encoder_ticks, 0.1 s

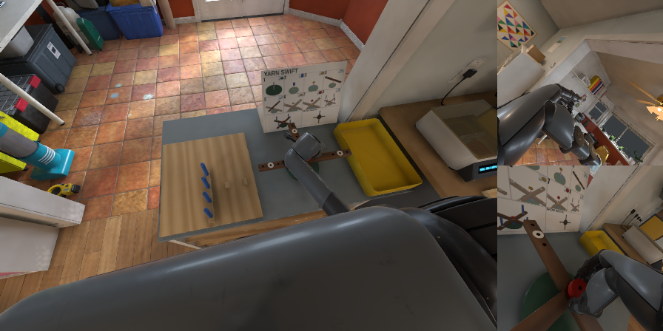R joints -9 22 -17 100 -19 -81 87, 454 -368 100, 1 1 -100, 41 -91 0, 30, tips 16 19 124, 25 66 125, 6 65 125, -14 42 57. L joints -14 61 69 133 -138 64 -71, 435 460 773, 99 -13 1, -13 -96 -24, 96, tips 17 13 122, 29 -106 123, 6 -107 125, -18 -107 121. Torso joints 841. Base. Head -13 62. Camera 112 -15 777, 46 -11 -88, -23 -97 0
1950,2295,1857,3187,1833,1123,3041,30,16,19,124,25,66,125,6,65,125,-14,42,57,1886,2741,2832,3566,478,2778,1242,96,17,13,122,29,-106,123,6,-107,125,-18,-107,121,841,0,0,2048,1895,2748

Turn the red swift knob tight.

2063,2179,1911,3060,1780,920,3262,15,19,30,122,24,58,123,6,59,123,-13,42,57,1887,2744,2828,3563,476,2777,1244,96,17,13,122,29,-106,124,6,-107,125,-18,-107,121,841,0,0,2048,1896,2748
